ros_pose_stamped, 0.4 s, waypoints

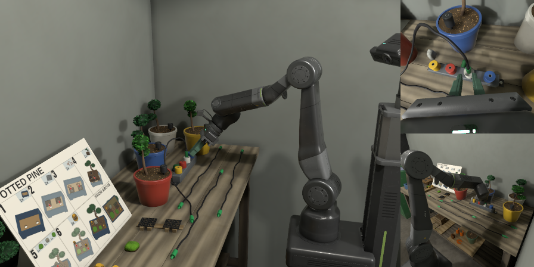R 582 -110 79, 63 23 -74, 29 -96 -4, 22. Base. Camera 131 1424 692, 25 -92 -32, -97 -26 -1
pose: {position: {x: 0.5821, y: -0.1097, z: 0.0786}, orientation: {x: -0.924, y: -0.131, z: -0.353, w: 0.072}}
gripper: {position: 0.0222}
base: {forward: 0.0000, left: 0.0000, turn_left: 0.000}

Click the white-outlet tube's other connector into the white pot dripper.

pose: {position: {x: 0.5377, y: -0.0623, z: 0.0847}, orientation: {x: -0.972, y: 0.001, z: -0.214, w: 0.100}}
gripper: {position: 0.0402}
base: {forward: 0.0000, left: 0.0001, turn_left: 0.000}
